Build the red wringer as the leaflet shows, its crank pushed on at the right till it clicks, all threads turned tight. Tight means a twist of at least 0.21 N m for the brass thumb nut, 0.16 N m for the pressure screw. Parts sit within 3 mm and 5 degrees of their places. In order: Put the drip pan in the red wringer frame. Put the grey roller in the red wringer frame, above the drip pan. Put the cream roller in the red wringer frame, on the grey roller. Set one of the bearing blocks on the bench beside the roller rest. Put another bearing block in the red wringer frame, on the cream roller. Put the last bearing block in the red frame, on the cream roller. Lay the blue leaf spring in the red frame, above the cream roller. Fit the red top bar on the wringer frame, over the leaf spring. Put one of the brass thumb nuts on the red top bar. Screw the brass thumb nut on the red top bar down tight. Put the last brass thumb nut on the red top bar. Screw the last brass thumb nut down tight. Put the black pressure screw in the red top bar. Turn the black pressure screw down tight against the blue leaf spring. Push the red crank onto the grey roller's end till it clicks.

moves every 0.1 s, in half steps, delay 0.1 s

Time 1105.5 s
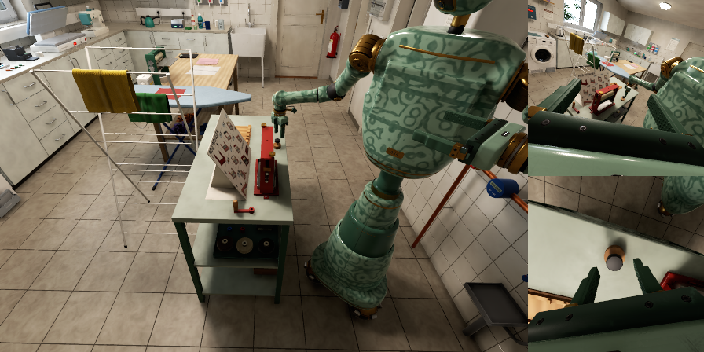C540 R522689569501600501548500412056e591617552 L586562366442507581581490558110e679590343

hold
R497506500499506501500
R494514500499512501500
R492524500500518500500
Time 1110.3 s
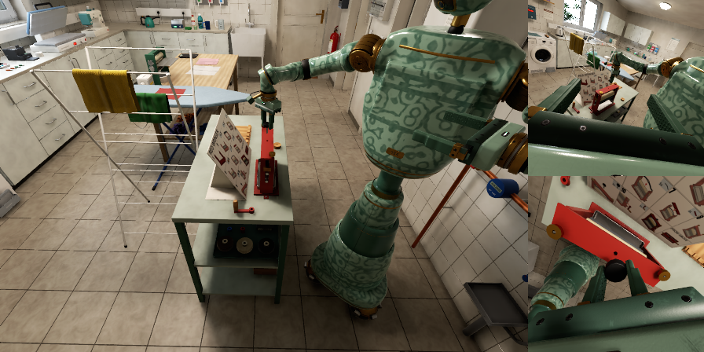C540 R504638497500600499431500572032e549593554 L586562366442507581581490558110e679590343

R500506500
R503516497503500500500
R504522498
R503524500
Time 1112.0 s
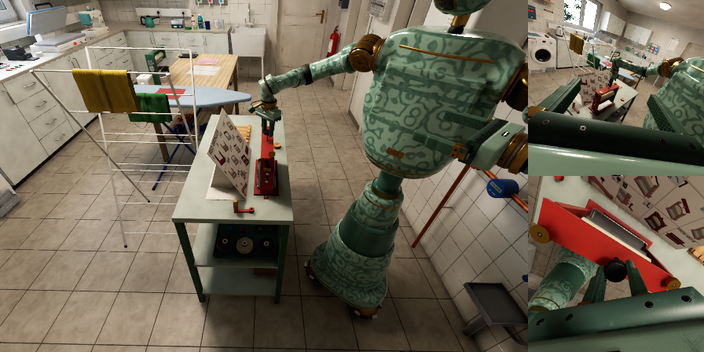C540 R505647497500600501431500572032e551598552 L586562366442507581581490558110e679590343

R500506500
hold
hold
R500504500501546501500
R500504500501592501500
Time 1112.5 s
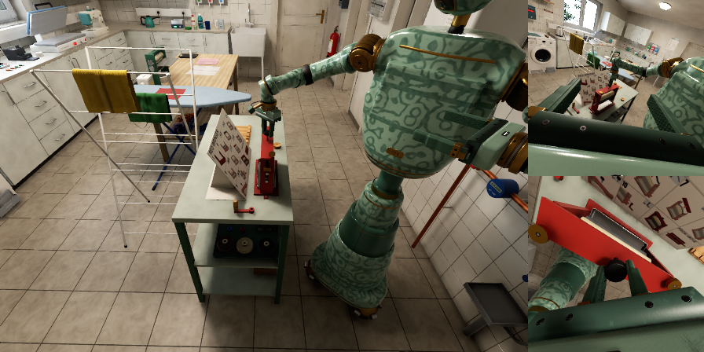C540 R505648497500600500431500572032e551598552 L586562366442507581581490558110e679590343

R499504501501612501500
R499504501501614501500e494484506
R499504501501616501500
R499504501501614501500
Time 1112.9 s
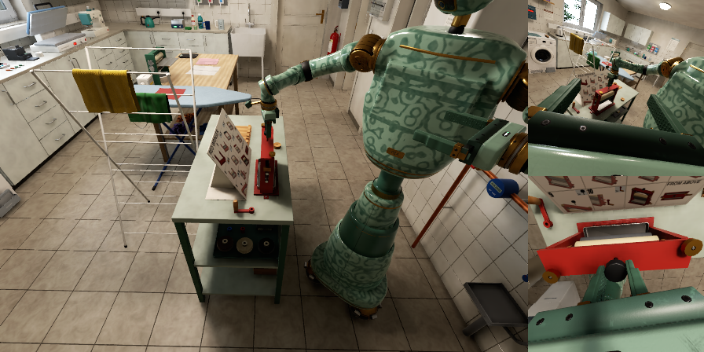C540 R505648497501600500497500600032e550594553 L586562366442507581581490558110e679590343

R499502501501614501500
R499502504503616500500e493482504
R499502504503614500500
R499502504503614500500
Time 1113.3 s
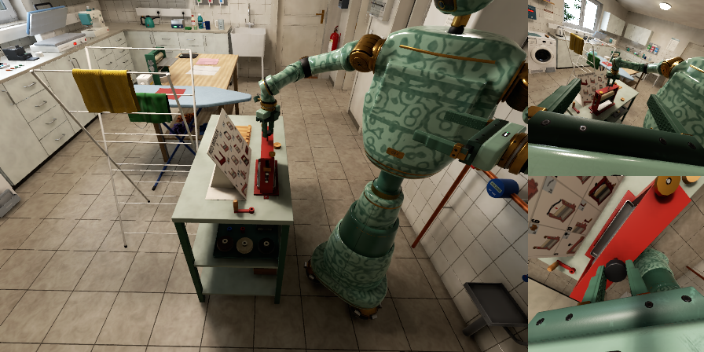C540 R505648496500600499572500569032e549590555 L586562366442507581581490558110e679590343

R499502504503614500500
R499502504503614500500e493484502
R500502506503614500500
R500502506503612500500
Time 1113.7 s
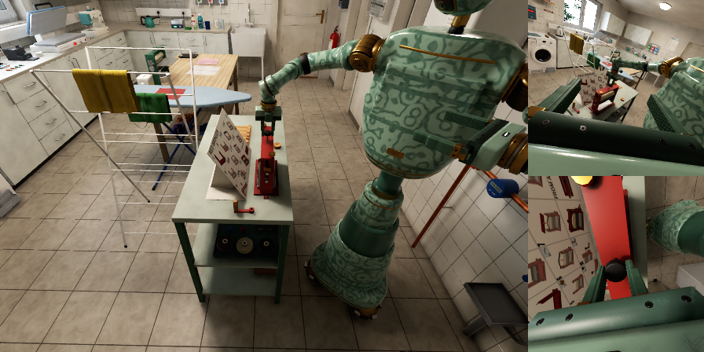C540 R505648496500600499600500493032e547587555 L586562366442507581581490558110e679590343

R500502506500614500500
R500502506500614500500
R500502506503614500500
R500502506503612500500
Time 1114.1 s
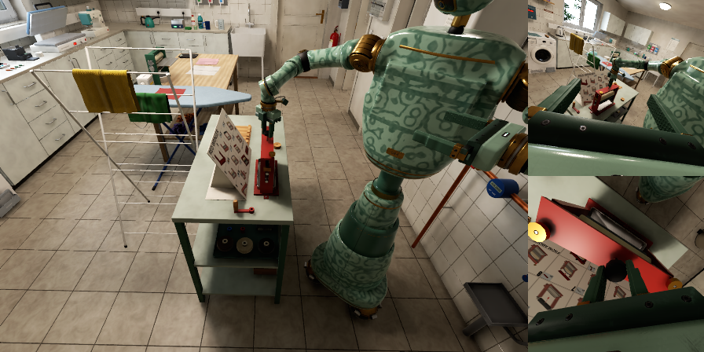C540 R505648496500600499562499422032e546583556 L586562366442507581581490558110e679590343

R500502506500614500500
R502502504501614501500
R502502504501612501500
R502502504500614500500
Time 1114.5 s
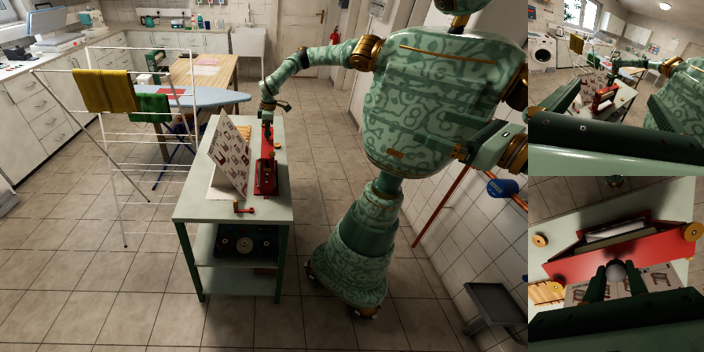C540 R505649496499600499484499401032e545580556 L586562366442507581581490558110e679590343

R502502504500614500500
R502502504500604500500
R502502504500566500500
hold
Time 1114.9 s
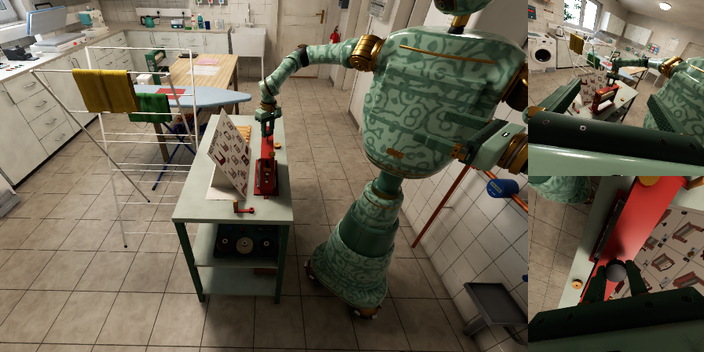C540 R505649497500600499417499444032e544578556 L586562366442507581581490558110e679590343

hold
hold
R500502503500500500514
hold
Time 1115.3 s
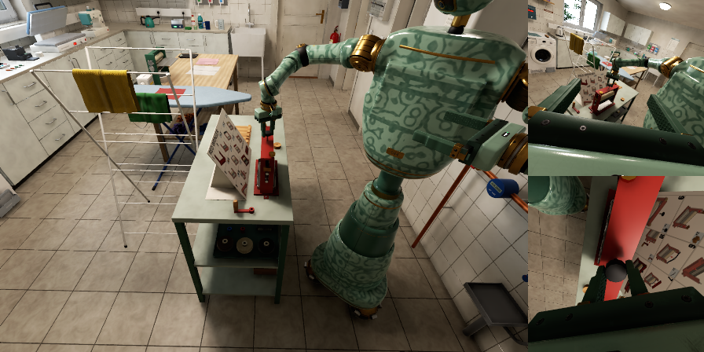C540 R505649497500600499412499453032e544578556 L586562366442507581581490558110e679590343

hold
hold
R500498500501476501500
R500498500500436500500
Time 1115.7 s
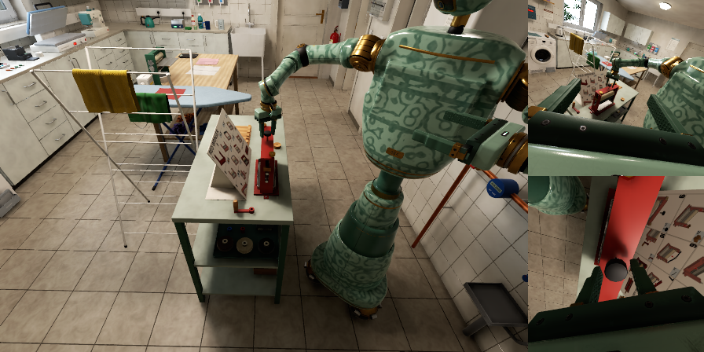C540 R505649497500600499412500453046e544578556 L586562366442507581581490558110e679590343

R501500499501406499500
R501500499501394499500e503516497
R500498500500394500500
R500498500499394499500
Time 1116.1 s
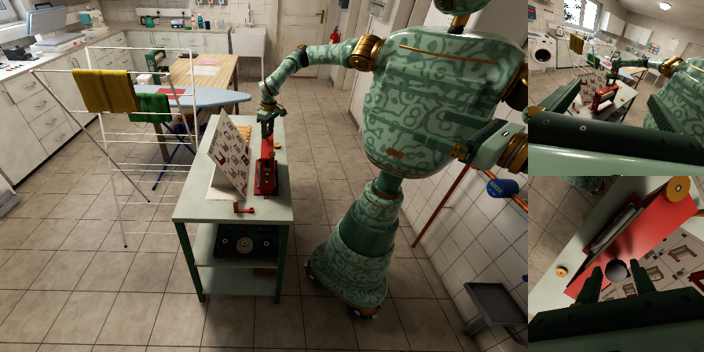C540 R505649497500600500454500411046e545580556 L586562366442507581581490558110e679590343

R501500499499392499500
R501500499500394500500
R500500500500394500500
R500500500500394500500
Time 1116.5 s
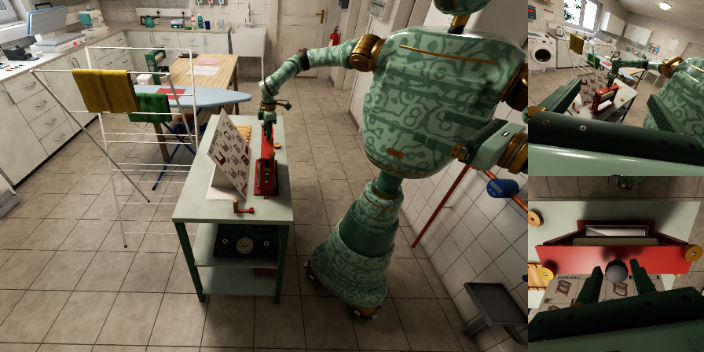C540 R505649497500600499530499405046e546583556 L586562366442507581581490558110e679590343

R501500501501394499500
R501498501501394499500
R501498499500394500500
R501500499500394500500
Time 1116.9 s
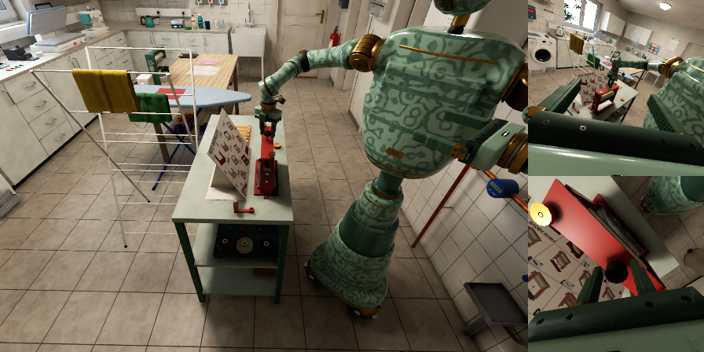C540 R505649497500600500589499454046e546584555 L586562366442507581581490558110e679590343

R500500500500394500500e507518498
R500500500499394499500
R500500500499396499500
R501500501500394500500
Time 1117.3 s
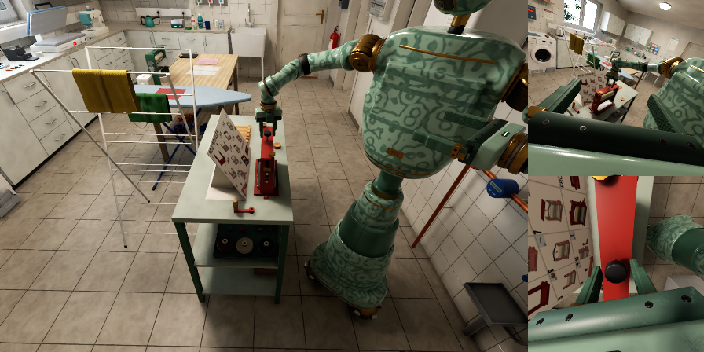C540 R505649497501600500595500530046e547588555 L586562366442507581581490558110e679590343

R501500501500394500500e507520496
R501500499500392500500
R500500500500394500500
R500498500500394500500e507520496
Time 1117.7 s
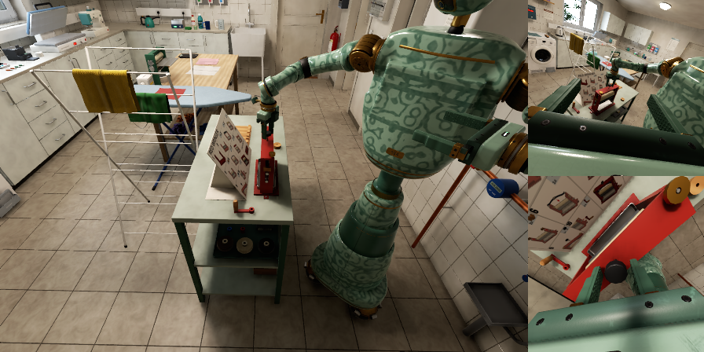C540 R505649497501600500546500589046e548591554 L586562366442507581581490558110e679590343

R500498500500394500500
R501500499499394499500
R500500500499394499500e508520494
R500500500500394500500
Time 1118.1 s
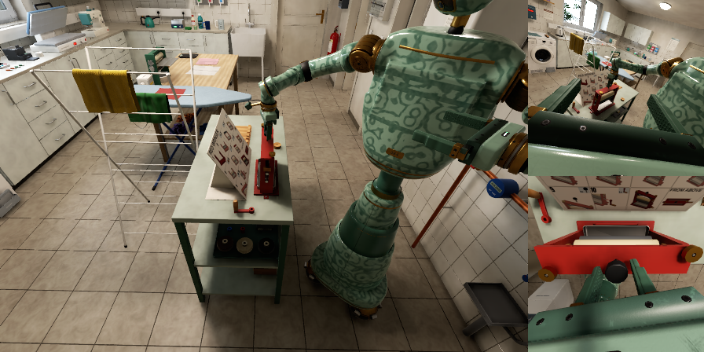C540 R505649497500600500470500595046e550595553 L586562366442507581581490558110e679590343

R500500500500394500500
R500498500500394500500e510522493
R501498499499416499500
R503500500500458500500
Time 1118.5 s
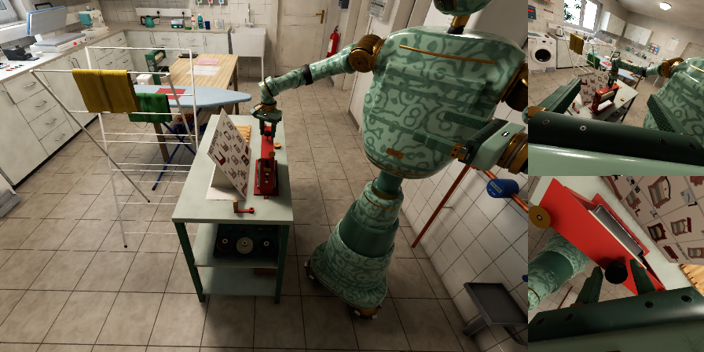C540 R505649497500600501411499546046e551599552 L586562366442507581581490558110e679590343

hold
R500500500500500500500
hold
hold
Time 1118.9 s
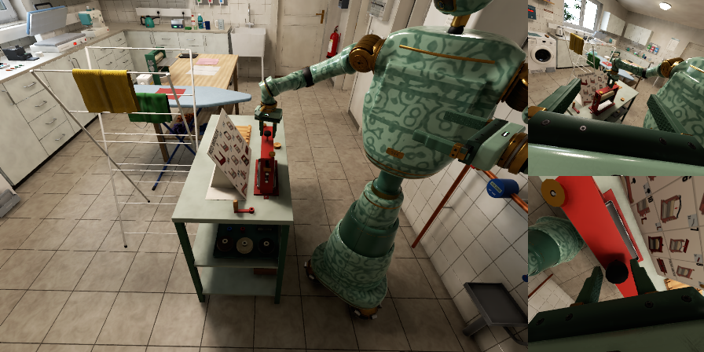C540 R505649497500600500404500529046e552600551 L586562366442507581581490558110e679590343

R501498501500500500460
R501498501500500500460
R501500501500500500467
hold
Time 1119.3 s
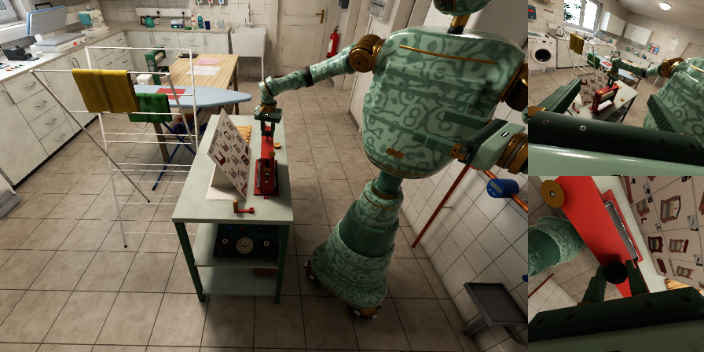C540 R505649497500600500404500529032e552600551 L586562366442507581581490558110e679590343

R501500501500524500500
R501500501500566500500
R501500501500596500500e494484506
R501500501500604500500
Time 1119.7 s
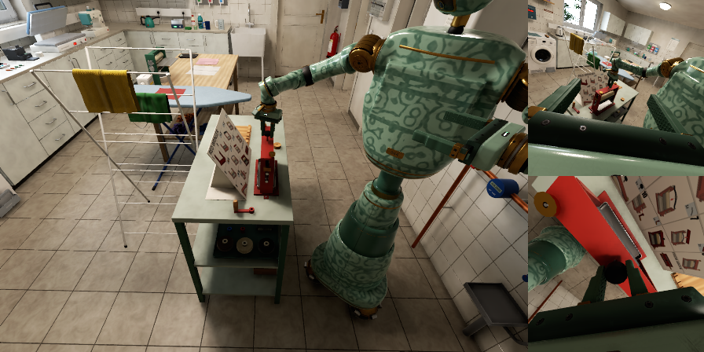C540 R505649497500600500413500549032e551599552 L586562366442507581581490558110e679590343

R501500501501606501500
R503500500501608501500e492482506
R503500500501606501500
R503500500501606501500
